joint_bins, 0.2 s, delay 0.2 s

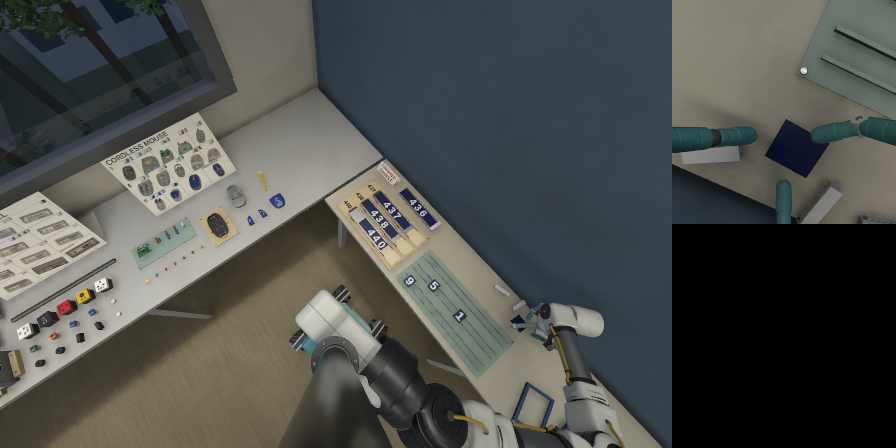R joints 64 63 -91 88 75 -68 -47, 533 -497 2, -1 -6 -100, 27 96 -6, 56, tips 0 -34 178, 30 17 178, -30 17 178. Torso joints 454. Base. Camera 20 27 1145, 26 26 -93, 69 -72 -1

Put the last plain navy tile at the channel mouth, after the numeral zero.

126 126 127 126 127 130 128 81 128 128 128 128 128 128 128 128 128 128 128 128 128
